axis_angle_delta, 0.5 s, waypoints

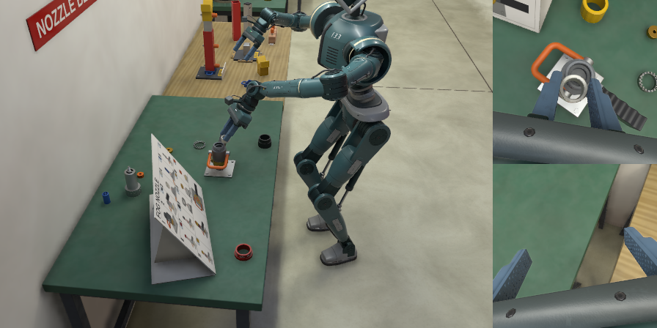R 440 -295 231, 65 17 -74, 26 -97 1, 110. L 603 279 160, 59 8 -80, 13 -99 -1, 31. Base. Camera 783 1747 1114, -14 -79 -59, -98 18 -1

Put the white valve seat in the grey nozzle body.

right position: 0.0 0.0 0.0; rotation: 0.97 0.24 -0.10 0.6
left position: 2.7 -0.7 -0.7; rotation: 0.04 -0.61 -0.79 4.2; gripper: 0.0
base: 0.0 0.0 0.0
